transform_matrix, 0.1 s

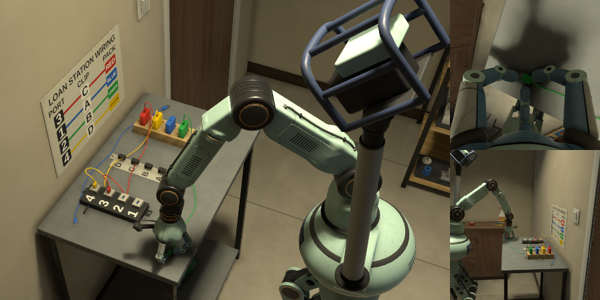R 423 242 9, -1 15 -99, -2 -99 -15, 27, tips 0 -21 132, 18 10 132, -19 11 132. Base. Camera -17 1138 1435, 22 -68 -70, -93 -36 5
matrix: 1.000 -0.019 -0.008 0.423 -0.018 -0.989 0.146 0.242 -0.011 -0.146 -0.989 0.009; gripper: 0.027; thumb: 0.000 -0.021 0.132; index: 0.018 0.010 0.132; middle: -0.019 0.011 0.132
base: 0.000 0.000 0.000

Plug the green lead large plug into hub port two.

matrix: 1.000 -0.019 -0.004 0.423 -0.018 -0.989 0.147 0.242 -0.007 -0.147 -0.989 0.002; thumb: 0.000 -0.022 0.133; index: 0.018 0.010 0.133; middle: -0.019 0.012 0.132
